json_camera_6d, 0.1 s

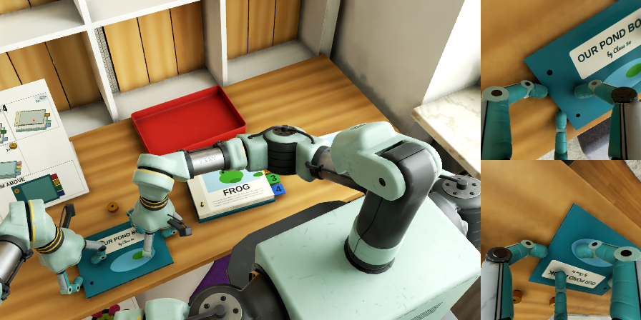R -208 188 1096, -16 68 71, -88 22 -41, 46, tips 0 -30 134, 27 16 132, -27 15 133. L -356 246 1055, 17 55 82, 88 -46 13, 46, tips 0 31 133, 27 -15 133, -27 -15 133. Base. Camera 977, 0 -63 -78
{"right": {"position": [-0.208, 0.188, 1.096], "rotation": [0.439, 0.698, -0.566, -0.884, 0.222, -0.413], "gripper": 0.046, "thumb": [0.000, -0.030, 0.134], "index": [0.027, 0.016, 0.132], "middle": [-0.027, 0.015, 0.133]}, "left": {"position": [-0.356, 0.246, 1.055], "rotation": [-0.443, -0.697, 0.563, 0.881, -0.455, 0.130], "gripper": 0.046, "thumb": [0.000, 0.031, 0.133], "index": [0.027, -0.015, 0.133], "middle": [-0.027, -0.015, 0.133]}, "base": [0.000, 0.000, 0.000]}

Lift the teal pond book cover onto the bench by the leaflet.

{"right": {"position": [-0.203, 0.188, 1.100], "rotation": [0.443, 0.697, -0.565, -0.881, 0.219, -0.420], "gripper": 0.041, "thumb": [0.000, -0.022, 0.131], "index": [0.027, 0.016, 0.132], "middle": [-0.027, 0.016, 0.132]}, "left": {"position": [-0.361, 0.248, 1.053], "rotation": [-0.442, -0.696, 0.566, 0.881, -0.456, 0.127], "gripper": 0.043, "thumb": [0.000, 0.031, 0.133], "index": [0.026, -0.012, 0.132], "middle": [-0.026, -0.010, 0.132]}, "base": [0.000, 0.000, 0.000]}
